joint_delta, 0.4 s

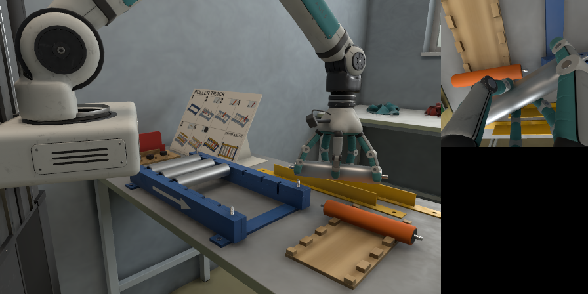R joints -8 43 92 -8 51 -40, 617 52 125, -9 -12 -99, 59 79 -15, 46, tips 0 -17 148, 86 -28 146, 19 33 150, -20 32 150, -86 -28 146. Torso joints 732. Base. Camera 167 -577 378, 25 93 -26, 97 -26 -2

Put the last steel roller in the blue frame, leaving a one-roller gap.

R434381696505387319485t500518490i500500500m497487497r503488497l500500500
